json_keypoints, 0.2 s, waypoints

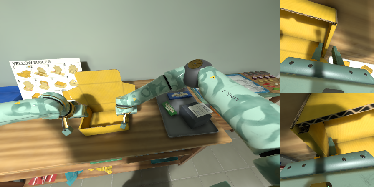R 538 -18 24, 43 -3 -90, 7 100 0, 9. L 526 222 86, 43 -4 -90, 7 100 -1, 31. Base. Head -13 42. Camera 173 -18 516, 72 -16 -68, -22 -98 0
{"right": {"points": [485.6, -14.2, 132.0, 536.5, -32.0, 23.8, 538.6, -3.2, 23.9]}, "left": {"points": [474.7, 227.3, 194.2, 528.1, 247.5, 85.6, 524.3, 196.7, 86.2]}, "base": [0.0, 0.0, 0.000], "head": [-0.219, 0.742]}

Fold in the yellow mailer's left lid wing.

{"right": {"points": [485.3, -14.4, 127.2, 537.1, -27.9, 19.3, 538.7, -7.9, 19.4]}, "left": {"points": [484.7, 255.4, 236.2, 531.6, 264.7, 124.0, 527.7, 221.1, 127.3]}}
